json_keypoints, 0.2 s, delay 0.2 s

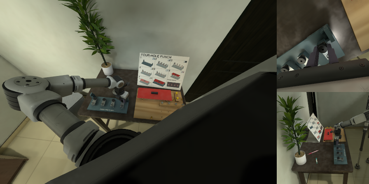R 647 -109 58, 0 0 -100, -81 -58 0, 25. Camera 235 -35 704, 53 -28 -80, -47 -88 0
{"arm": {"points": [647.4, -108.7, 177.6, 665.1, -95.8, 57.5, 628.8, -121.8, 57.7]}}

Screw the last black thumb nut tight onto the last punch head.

{"arm": {"points": [647.4, -108.6, 178.6, 671.0, -91.1, 58.5, 622.9, -126.3, 58.7]}}
